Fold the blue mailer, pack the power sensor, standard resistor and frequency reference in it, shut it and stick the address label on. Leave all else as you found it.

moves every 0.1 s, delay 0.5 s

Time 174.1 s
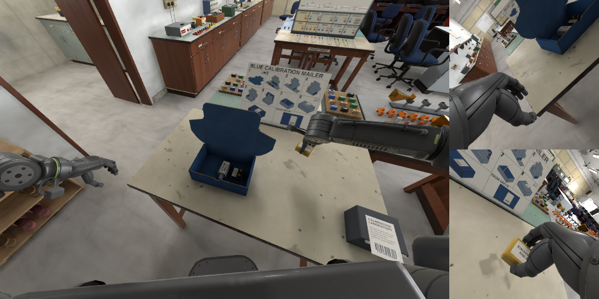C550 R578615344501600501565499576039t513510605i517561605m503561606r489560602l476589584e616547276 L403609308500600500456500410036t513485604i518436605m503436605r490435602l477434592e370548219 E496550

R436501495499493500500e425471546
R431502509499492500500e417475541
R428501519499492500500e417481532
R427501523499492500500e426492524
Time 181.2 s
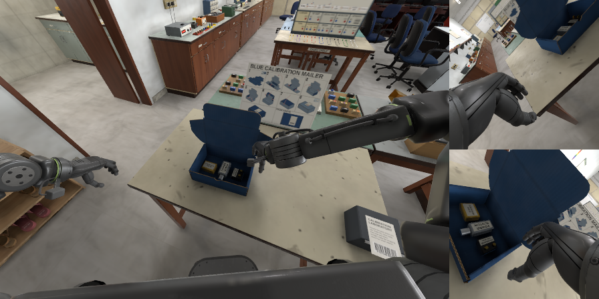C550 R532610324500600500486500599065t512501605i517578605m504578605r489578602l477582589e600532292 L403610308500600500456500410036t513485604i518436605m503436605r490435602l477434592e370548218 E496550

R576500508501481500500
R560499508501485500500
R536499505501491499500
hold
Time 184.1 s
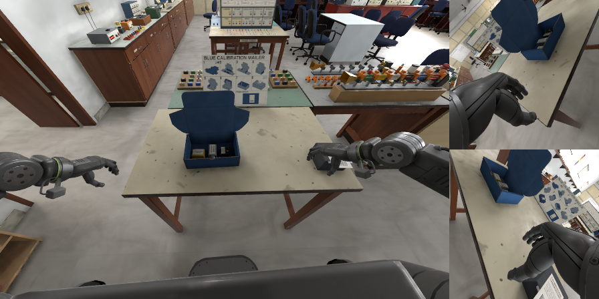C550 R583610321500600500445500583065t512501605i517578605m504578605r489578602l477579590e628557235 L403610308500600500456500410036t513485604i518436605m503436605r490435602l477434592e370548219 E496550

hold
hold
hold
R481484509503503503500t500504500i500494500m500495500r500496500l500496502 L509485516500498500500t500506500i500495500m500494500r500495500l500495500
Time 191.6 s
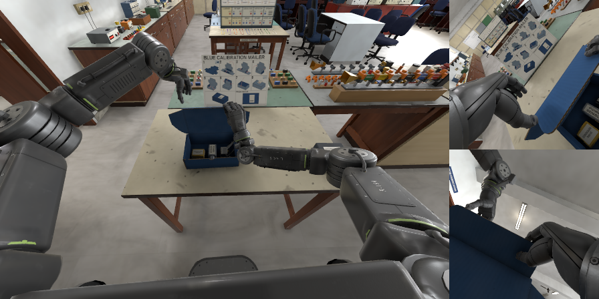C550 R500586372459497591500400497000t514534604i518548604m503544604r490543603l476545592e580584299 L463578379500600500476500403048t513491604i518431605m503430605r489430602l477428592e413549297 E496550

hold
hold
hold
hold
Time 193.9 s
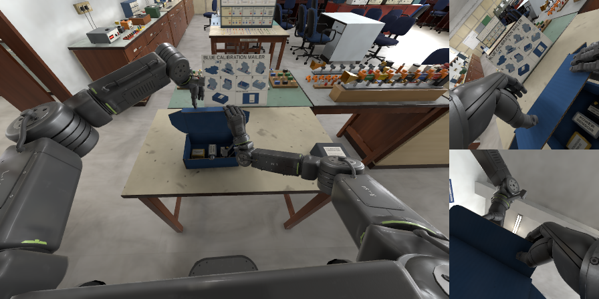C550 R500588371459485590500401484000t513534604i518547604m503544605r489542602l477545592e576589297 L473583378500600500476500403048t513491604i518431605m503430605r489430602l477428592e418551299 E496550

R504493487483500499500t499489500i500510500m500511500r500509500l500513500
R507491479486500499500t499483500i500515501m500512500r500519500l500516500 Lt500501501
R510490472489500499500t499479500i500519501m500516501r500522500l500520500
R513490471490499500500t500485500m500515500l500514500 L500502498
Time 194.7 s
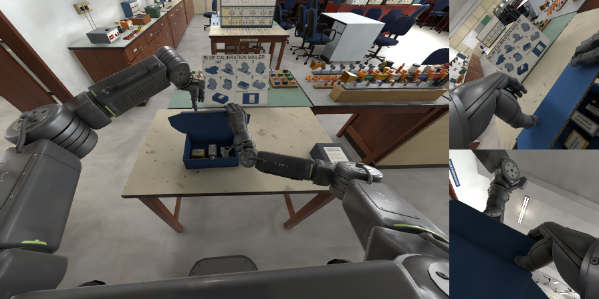C550 R502587367460512591499401513021t513523604i518558605m503555605r489553603l477557592e586590292 L473585377500600500476500403048t513491604i518431605m503430605r489430602l477428592e417552299 E496550

R535508505480497525500e522492485 L501523502500509500500
R535508505480497525500e521491485 L504522504501518500500
R535509506480497525500e521491483 L504523507501526500500t499492500
R534510509480496525500e521490483 L504525511501529500500t497488500
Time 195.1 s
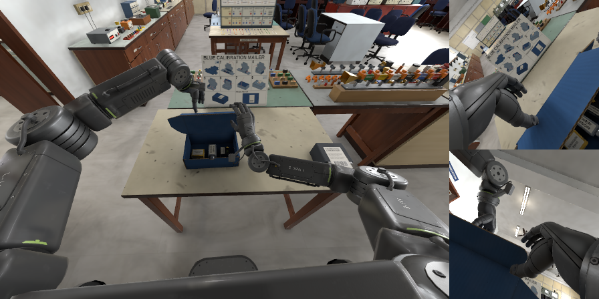C550 R507585360458522588505404527049t513509604i518570605m503569605r489569602l477571592e594588287 L473587376500600500476500403048t512491605i518431605m503430605r489430602l477428592e416553299 E496550

R532511513478496525500e518488486 L504517512502528499500t499493500
R530511515477496525500e513492488 L504508506502522499500
R526513524474495524500e505500493 L500497496502503499500t500499500
R520518534472494523500e496507500 L496489489501482500500
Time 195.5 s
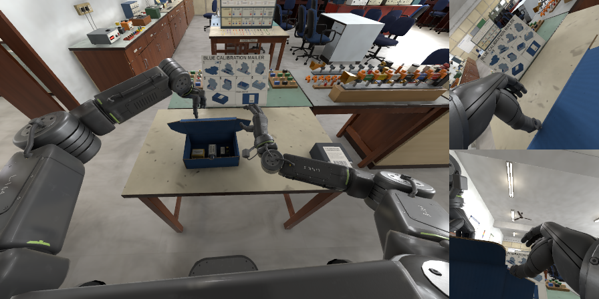C550 R519588361447528580529418548049t513509604i518570606m503570605r489570602l477572592e602586283 L474592377500600499467499406057t515500604i518431605m503430605r489430602l477428592e416556300 E496550

R515522545470493523500e488506511 L492483487500466500500t500502500
R511522548470493522500e485497522 L491478489500462500500t501503500
R507515536479495516500e488493520 L492472492500473500500t501504500
L492466495500486500500t501504500
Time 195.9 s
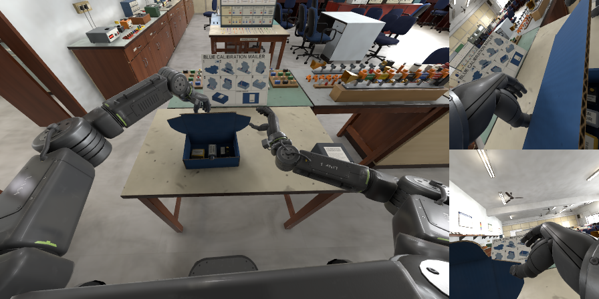C550 R530592364434530569547445569049t513509604i518570606m503570605r489570602l477572592e609582275 L476599379500600499439500421045t512488604i518431605m503430605r489430602l477428592e420560299 E496550

L485465497500495500500t501505501
L475469497
L459479497
L446489497500500499500t500499500
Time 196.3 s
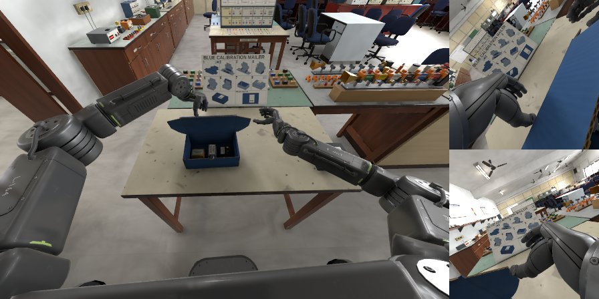C550 R536600378421531552551486585049t513509604i518570606m503570605r489570602l477572592e606583278 L474595377500600500463500407044t512487604i518431605m503430605r489430602l477428592e416557299 E496550

L440496496500498497500e465502479
L441500494501496493500e464505476
L447503493503492485500
L454506492505488478500
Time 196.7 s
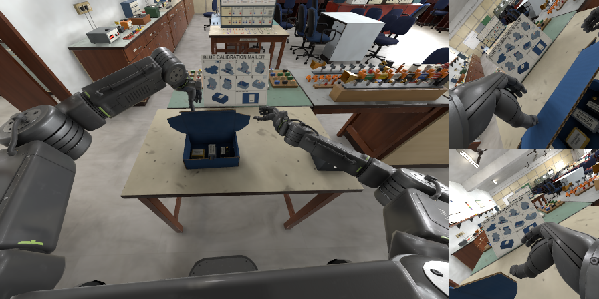C550 R537601383417529548550498587049t513509604i518570606m503570605r489570602l477572592e605582281 L469584376500600500476500403049t513492605i518431605m503430605r489430602l477428592e413551297 E496550

L460509491506484471500
L464512491506481468500
L468515490506480465500
L470516490507480465500
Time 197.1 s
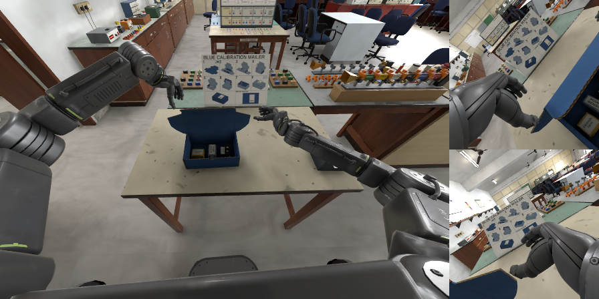C550 R537601383417530548550498587049t513509604i518570606m503570605r489570602l477572592e605582281 L451581375503600501478501403048t513491605i518431605m503430605r489430602l477428592e402552291 E496550

L473517490507480465500
L476518491507480465500e483517466
L483521497507480465500
L491526503507480465500
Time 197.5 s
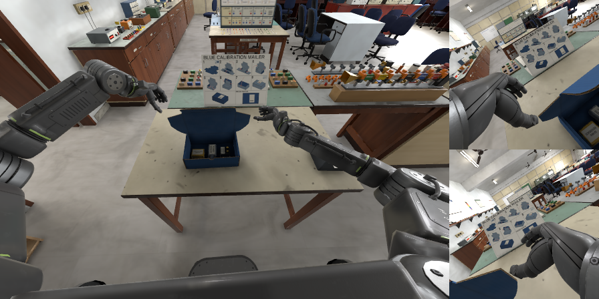C550 R537601383417530548550498587049t513509604i518570606m503570605r489570602l477572592e605582281 L437584373532594510496512401048t513491605i518431605m503430605r489430602l477428592e389559279 E496550

L503531512507481465500
L510533517507482467500
L509525514505487476500
L504514507
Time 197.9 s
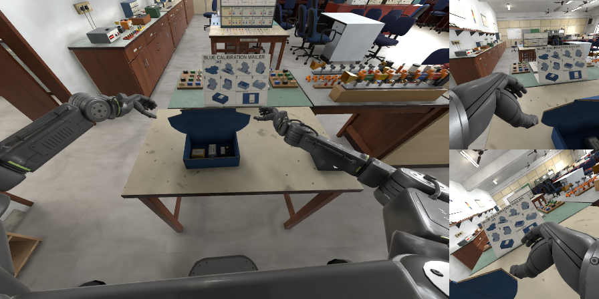C550 R537601383418530548550498587049t513509604i518570606m503570605r489570602l477572592e605582281 L429589371563572529526515405048t513491605i518431605m503430605r489430602l477428592e381567265 E496550

hold
hold
hold
hold
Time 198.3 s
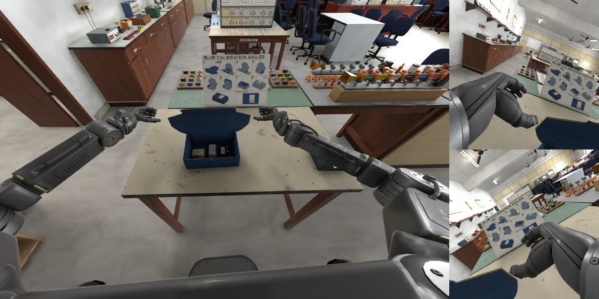C550 R537601383418530548550498587049t513509604i518570606m503570605r489570602l477572592e605582281 L428598375578539549551506414048t513491605i518430605m503430605r489430602l477428592e383580262 E496550

hold
hold
R500499499 L501499498
hold
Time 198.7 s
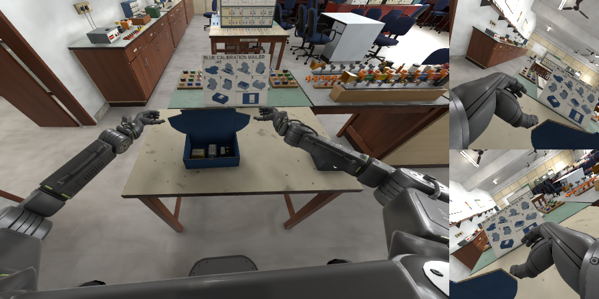C550 R537601383418530548550498587049t513509604i518570606m503570605r489570602l477572592e605582281 L429601377578530555557502418048t513491605i518430605m503430605r489430602l477428592e387588262 E496550

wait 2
R491500495506499500500 L498484492498507513500
R482500491511498501500e485535491 L494470485495514525500
R477501490513498501500e479542489 L491461482493518534500
R477500492511498501500e477538492 L493462483492520536500e484440506
R477499496e477528498 L506466491492521537500e499460516
R477499499e479519503 L520471500492522537500
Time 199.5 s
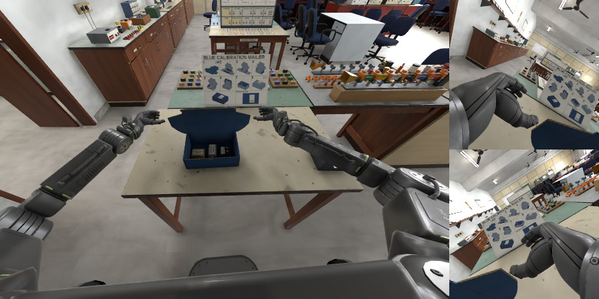C550 R537601383418530548550498587049t513509604i518570606m503570605r489570602l477572592e605582281 L429601377578530555557502418048t513491605i518430605m503430605r489430602l477428592e388588262 E496550

R477500501e481511507 L530475507493522537500
R478499502e484506509 L534477511493522537500
R485498504e488503509 L537478511493521537500
R492498504e492500508 L540480510493521537500
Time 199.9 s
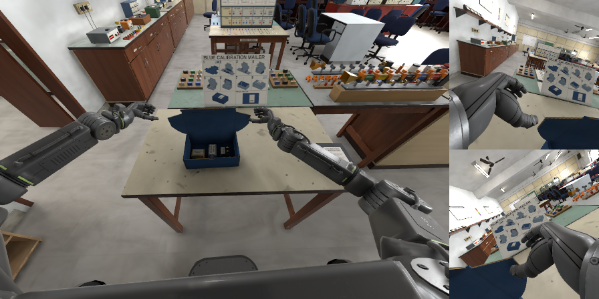C550 R530601381416523549548487587049t513509604i518570606m503570605r489570602l477572592e600593278 L427592372571558539540512409048t513491605i518430605m503430605r489430602l477428592e380567263 E496550

R498498503 L543483508493518533500
L546486507495516528500
L550491505497511520500
L552496503498507512500
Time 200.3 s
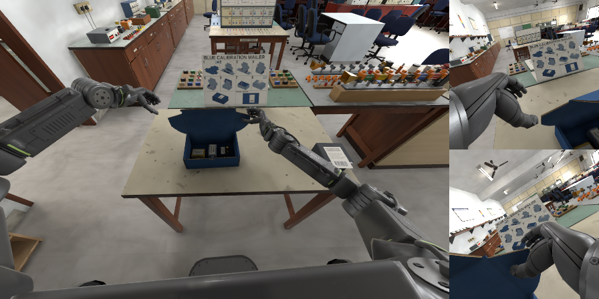C550 R522601381416522549547485587049t513509604i518570606m503570605r489570602l477572592e593598280 L434584373547587517508514401048t513491605i518430605m503430605r489430602l477428592e385558274 E496550

L553500501
L551503499e532495517
L543507494
L533510490
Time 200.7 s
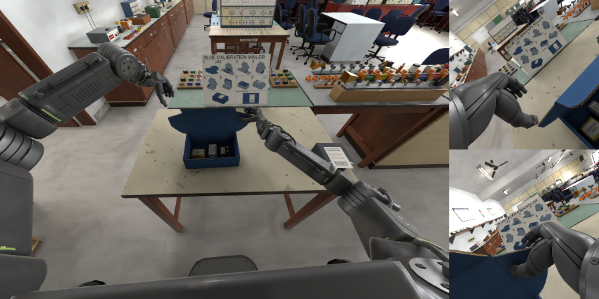C550 R520601382416522549547485587049t512508604i518570606m503570605r489570602l477572592e592598281 L447578376511599502482504402048t513491605i518430605m503430605r489430602l477428592e399549289 E496550

L520512487
L509512488
L502511489
Rt500501500 L500512491500500500500
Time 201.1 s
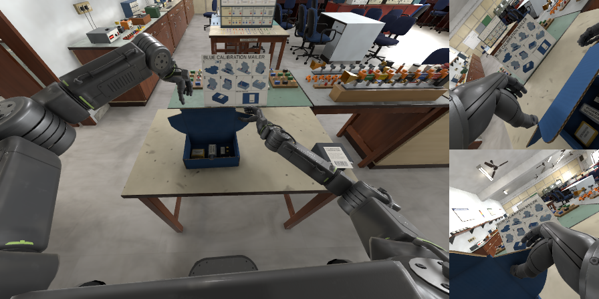C550 R520601382416522549547485587049t512508604i518570606m503570605r489570602l477572592e591598281 L465578377500600500475500403048t513491605i518430605m503430605r489430602l477428592e412546296 E496550

L500514493t501501500
Rt501503501 L500515496
L500515498t501502500
L499515499
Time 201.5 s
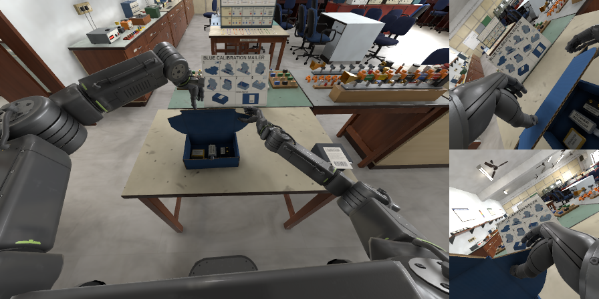C550 R520601382416522549547485587050t512508604i518570606m503570605r489570602l477572592e591598281 L474582374500600500475500403047t512490605i518430605m503430605r489430602l477428592e414548298 E496550

Rt502505500 L499512500
Rt503505500
hold
Rt504505500 Lt499499500
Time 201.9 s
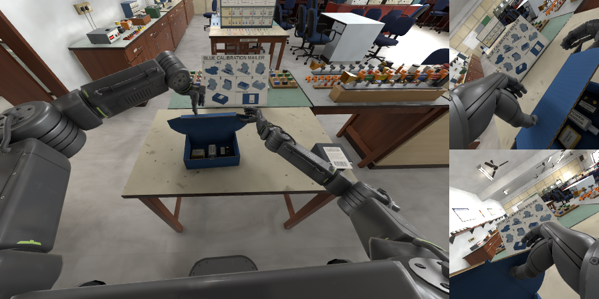C550 R520601382416522549547485587051t511506604i518570606m503570605r489570602l477572592e591598281 L474587372500600500475500403047t512490605i518430605m503430605r489430602l477428592e413550298 E496550

L499502499
Lt498498500
Rt504504499
Lt498498500
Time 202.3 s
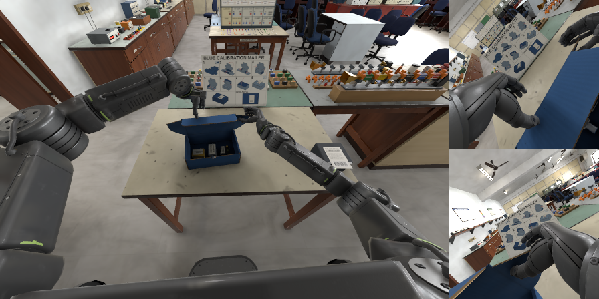C550 R520601382416522549547485587050t511508605i518570606m503570605r489570602l477572592e591598282 L474590372500600500475500403049t514493604i518430605m503430605r489430602l477428592e413552298 E496550

Lt498498500
L498501499
Rt502502500 L497493500501497500500t498498500
L496483500501494500500t498498500
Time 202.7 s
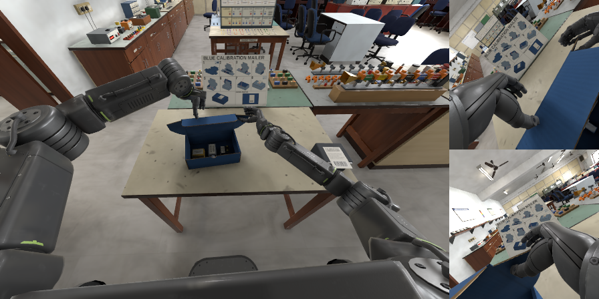C550 R520601382416522549547485587048t512509605i518570606m503570605r489570602l477572592e591598282 L474590372500600499475500403049t514492604i518430605m503430605r489430602l477428592e413552298 E496550

L495474500501492500500
Rt499499501 L494469499500492500500
R511500500502498500500t498498501 L492466499t500501500e502476499
R526501503504496500500 L489466500500497500500t500502500e500472497
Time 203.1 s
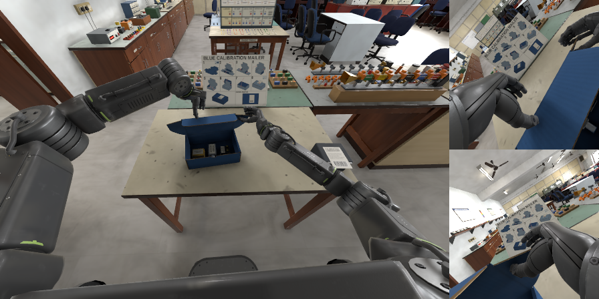C550 R520601382416522549547485587047t514510604i518570606m503570605r489570602l477572592e591598282 L474590372500600500476500403048t513491604i518430605m503430605r489430602l477428592e413552298 E496550

R538502506506495501500t498499500 L490474501t501502500
R541502507507494501500 L495485500
R535497501508496497500
R526491492510498493500
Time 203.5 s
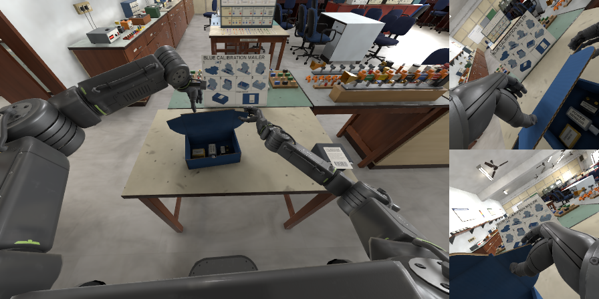C550 R520601382416522549547485587046t515511604i518570606m503570605r489570602l477572592e591598281 L472582372500600500484500401046t511489604i518430605m503430605r489430602l477428592e413548297 E496550

R511480479512503487500
R498473468515506482500
R486468462517509479500
R479469462519509477500e510498488
